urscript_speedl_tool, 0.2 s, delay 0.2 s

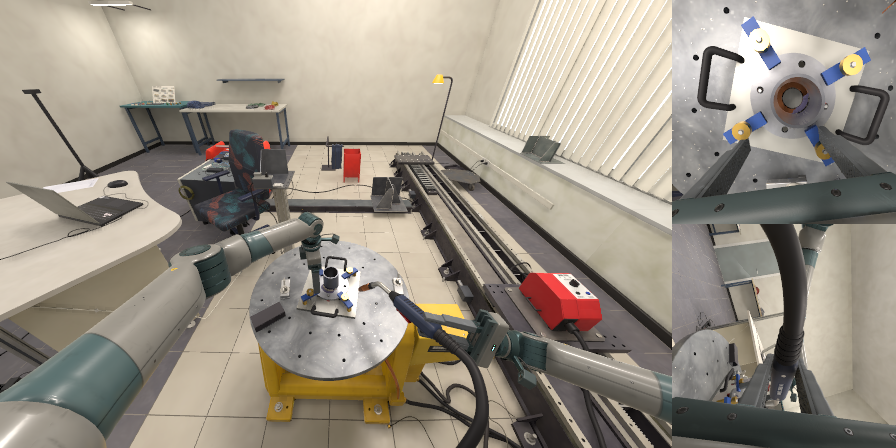R 222 525 305, -97 -16 17, 20 -93 31, 34. L -86 689 595, 0 100 0, 21 0 -98, 111. Base. Head 0 35. Camera 750, 0 58 81, 100 0 0

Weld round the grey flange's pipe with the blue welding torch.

speedl(in_tool([0.000, 0.000, 0.000, 0.00, 0.00, 0.00]), a=5) # right
rq_move(208) # right
speedl(in_tool([0.000, -0.003, -0.025, -0.01, -0.01, -0.54]), a=5) # left
rq_move(34) # left
set_base([0.000, 0.000, 0.00])
set_head([0.00, 0.00])
